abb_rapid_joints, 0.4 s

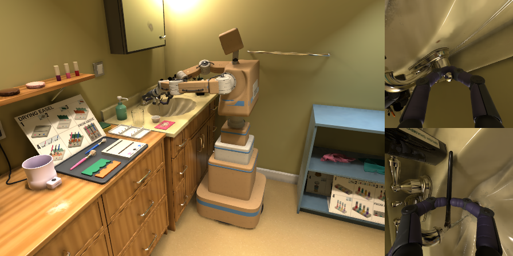R joints 98 -9 -122 48 -45 -16 -44, 668 -62 -8, 71 2 -70, -67 -27 -69, 3, tips 0 -10 130, 0 10 130. L joints 88 11 -95 57 -25 -25 -8, 719 79 53, 82 -26 -50, 46 82 34, 0, tips 0 6 145, 0 -4 145. Torso joints 380. Base. Camera -332 1688 640, 34 -85 -41, -93 -37 -1
T_ROB_R: MoveAbsJ [97.8,-9.1,-122.0,47.7,-44.6,-15.7,-43.5], vmax, fine, tool0;
T_ROB_R: g_MoveTo 3.3;
T_ROB_R: Set_thumb [0.0,-10.0,130.0];
T_ROB_R: Set_index [0.0,9.9,130.3];
T_ROB_L: MoveAbsJ [88.4,10.5,-95.3,56.9,-25.0,-25.5,-8.4], vmax, fine, tool0;
T_ROB_L: g_MoveTo 0.0;
T_ROB_L: Set_thumb [0.0,6.1,145.3];
T_ROB_L: Set_index [0.0,-3.7,145.0];
Set_torso [379.8];
Set_base [0.0,0.0,0.0];

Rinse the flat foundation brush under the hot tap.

T_ROB_R: MoveAbsJ [97.7,-8.9,-122.0,48.0,-44.5,-15.9,-43.5], vmax, fine, tool0;
T_ROB_R: g_MoveTo 0.0;
T_ROB_R: Set_thumb [0.0,-2.0,125.0];
T_ROB_R: Set_index [0.0,-3.1,121.3];
T_ROB_L: MoveAbsJ [88.5,10.5,-95.2,57.6,-25.0,-25.8,-8.3], vmax, fine, tool0;
T_ROB_L: Set_thumb [0.0,-19.9,128.3];
T_ROB_L: Set_index [0.0,29.7,120.3];
Set_base [0.1,-0.2,0.0];
